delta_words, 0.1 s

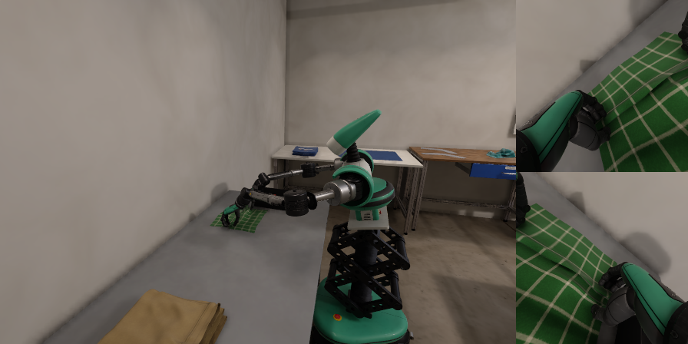R -76 666 1457, -1 100 -1, -95 -1 32, 41, tips 15 22 123, 21 77 125, 4 78 125, -12 79 122, -27 80 109. L -151 667 1253, -1 100 0, 95 1 -31, 22, tips 16 -32 122, 21 -68 124, 4 -71 124, -12 -68 121, -28 -70 109. Base. Camera 681, 0 29 96, 100 1 0

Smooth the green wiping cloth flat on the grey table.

R left 1 down 4 tipaway 0 open 22t500485501i500509500m500506501r500504500l500506500 L down 4 tipaway 0 open 14t499512502i500494501m500497502r500494500l500494500 B500500500
